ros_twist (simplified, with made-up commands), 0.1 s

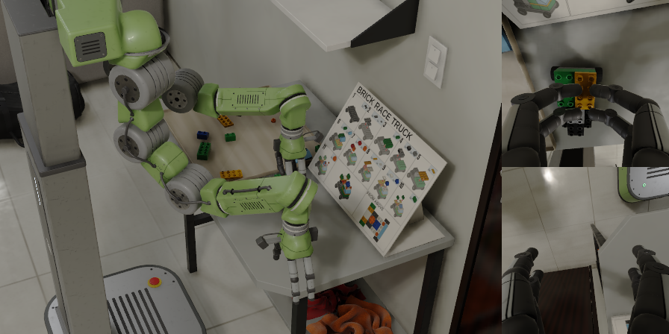R 311 -529 101, 0 0 -100, 14 99 0, 126, tips 18 -74 147, 18 74 147, -18 74 147, -18 -74 147. L 486 -160 73, 0 0 -100, -16 -99 -1, 8, tips 18 12 130, 18 -12 130, -18 -12 130, -18 12 131. Base. Camera -322 -1700 1439, 32 72 -61, 91 -41 0

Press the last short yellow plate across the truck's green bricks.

right_twist: {linear: {x: 0.000, y: 0.000, z: 0.000}, angular: {x: 0.00, y: 0.00, z: 0.00}}
right_gripper: {position: 0.126}
right_thumb: {thumb_x: 0.000, thumb_y: 0.000, thumb_z: 0.000}
right_index: {index_x: 0.000, index_y: 0.000, index_z: 0.000}
right_middle: {middle_x: 0.000, middle_y: 0.000, middle_z: 0.000}
right_ring: {ring_x: 0.000, ring_y: 0.000, ring_z: 0.000}
left_twist: {linear: {x: 0.003, y: 0.000, z: 0.001}, angular: {x: 0.00, y: 0.00, z: 0.00}}
left_gripper: {position: 0.010}
left_thumb: {thumb_x: 0.000, thumb_y: 0.000, thumb_z: 0.000}
left_index: {index_x: 0.000, index_y: 0.000, index_z: 0.000}
left_middle: {middle_x: 0.000, middle_y: 0.000, middle_z: 0.000}
left_ring: {ring_x: 0.000, ring_y: 0.000, ring_z: 0.000}
cmd_vel: {linear: {x: 0.000, y: 0.000}, angular: {z: 0.00}}
